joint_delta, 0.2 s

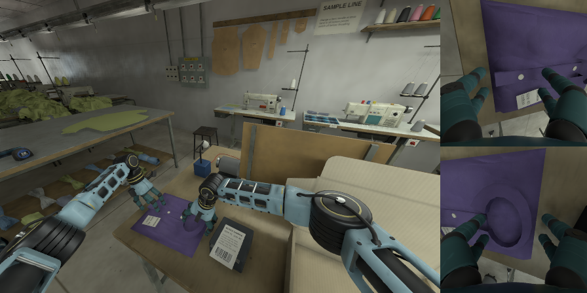R joints 84 2 -99 69 -91 61 -5, 508 113 42, 10 30 -95, -30 -90 -31, 84, tips 19 -50 131, 19 50 131, -19 50 131, -19 -50 131. L joints 64 34 -45 44 72 -98 74, 578 329 41, -10 -30 -95, -30 -90 32, 83, tips 19 50 131, 19 -50 131, -19 -50 131, -19 50 131. Torso joints 633. Base. Camera 146 7 580, 88 5 -48, 5 -100 0

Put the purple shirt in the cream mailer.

R494476500467500498492501t500500500i500500501m500500501r500500501 L482506504537503503524501t500500500i500500499m500500499r500500499 B500500500
